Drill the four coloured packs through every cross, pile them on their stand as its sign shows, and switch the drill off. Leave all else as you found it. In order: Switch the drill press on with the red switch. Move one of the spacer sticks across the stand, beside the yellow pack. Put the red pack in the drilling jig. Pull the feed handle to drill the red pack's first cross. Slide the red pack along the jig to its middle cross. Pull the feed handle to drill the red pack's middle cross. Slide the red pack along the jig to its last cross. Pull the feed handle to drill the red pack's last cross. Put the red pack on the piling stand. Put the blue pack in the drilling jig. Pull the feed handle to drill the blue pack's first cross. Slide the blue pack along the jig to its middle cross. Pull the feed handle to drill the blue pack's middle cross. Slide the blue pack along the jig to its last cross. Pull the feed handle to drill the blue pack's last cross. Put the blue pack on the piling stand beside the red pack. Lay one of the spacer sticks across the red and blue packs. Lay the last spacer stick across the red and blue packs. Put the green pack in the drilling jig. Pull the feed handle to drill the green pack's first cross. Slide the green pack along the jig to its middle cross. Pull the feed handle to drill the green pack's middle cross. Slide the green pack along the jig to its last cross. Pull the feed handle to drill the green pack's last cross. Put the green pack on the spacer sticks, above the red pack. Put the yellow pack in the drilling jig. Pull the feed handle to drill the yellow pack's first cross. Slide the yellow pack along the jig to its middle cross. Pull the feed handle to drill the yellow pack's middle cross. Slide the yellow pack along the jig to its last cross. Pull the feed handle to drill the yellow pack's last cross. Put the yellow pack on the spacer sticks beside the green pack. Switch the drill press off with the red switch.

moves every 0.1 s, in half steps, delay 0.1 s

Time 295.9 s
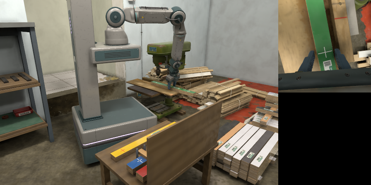C519 R563626647497592538580479556050e557492590

R524500522
R515500514
hold
R504482499503504500500
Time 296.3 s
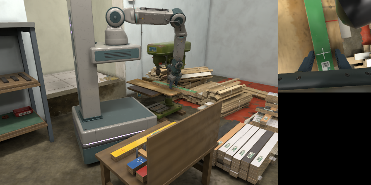C519 R567626651496592540580479557051e557494591

R499452486507508502500
R498428477509514508500
R498422477512520516500
R501422484514524522500
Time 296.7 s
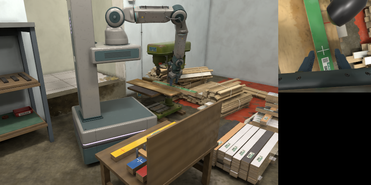C519 R567618649496590543583479552050e558488584

R504422485515526524500
R506420485515526524500
R506422485515526524500
R506424488516526521500
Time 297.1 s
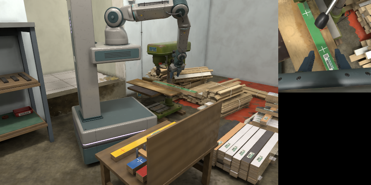C519 R568601646491584553593488534050e557480568

R506430488514524519500e483472440
R504446492512516516500
R502474496506508508500
R500494500
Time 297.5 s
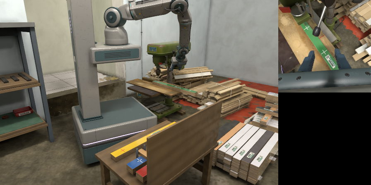C519 R569587643489577563598499518050e553474555

hold
hold
hold
hold
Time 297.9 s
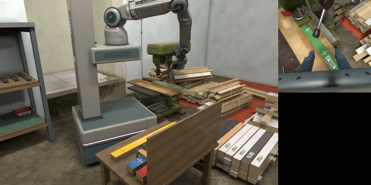C519 R569586643489577563599500517050e553474555

hold
hold
hold
hold
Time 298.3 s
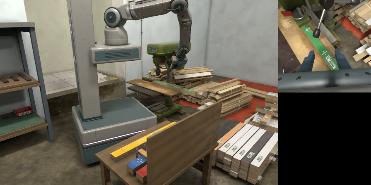C519 R569586643489577563599500517050e553474555

hold
R484498515511488504460
R468498531520476507460
R462498539526470511460
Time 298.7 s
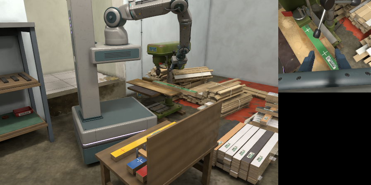C519 R568586644487575565598500520044e553476554

R462496539524470509487
R459500541524470509500
R459506546523472508500
R464522552518482507500
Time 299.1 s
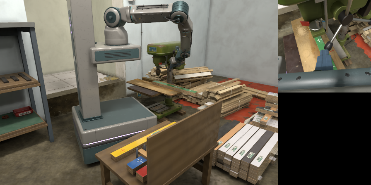C519 R560586652468561572591501541000e554489552

R478540554508492504500
R503554550
R530558543
R553556543
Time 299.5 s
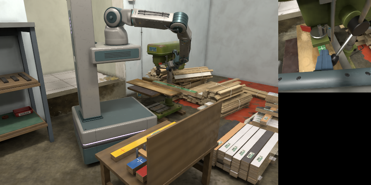C519 R556594664459554573587500549000e555505562

R562548546
R560530540
R548516531
R545506526
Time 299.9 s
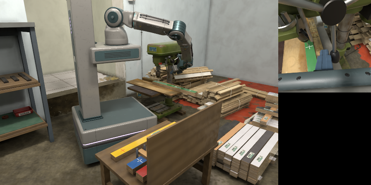C519 R566602672459554573587500549000e555513572

R548500527
R549494528
R546490531
R546486528
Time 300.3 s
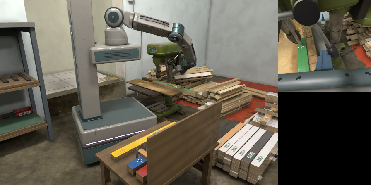C519 R573602676458554573587500549000e555516579

R546482528
R548476527
R546472525
R544468525
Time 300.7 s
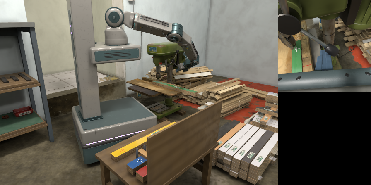C519 R580598680458554573587500550000e555516587

R534462525
R528460521
R525462516
R521464514
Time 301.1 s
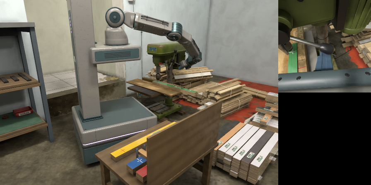C519 R585594683458555572587501549000e555514590

R520464513
R517464512
R513464510
R509472508
